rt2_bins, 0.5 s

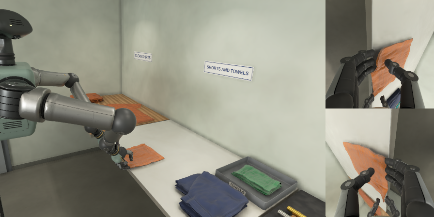R 561 -35 40, 61 22 -76, -78 -2 -63, 24, tips 0 -22 145, 23 20 147, 0 20 147, -23 20 147. L 556 150 42, 63 -4 -78, 78 0 63, 22, tips 0 21 145, 23 -19 146, 0 -19 147, -23 -19 146. Base. Camera 98 -1042 722, 54 79 -30, 83 -55 5

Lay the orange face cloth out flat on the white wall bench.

0 118 128 130 128 128 128 143 128 114 128 128 142 128 128 142 128 128 142 128 119 128 129 128 128 128 145 128 141 128 128 113 128 128 114 128 128 115 128 128 128 128
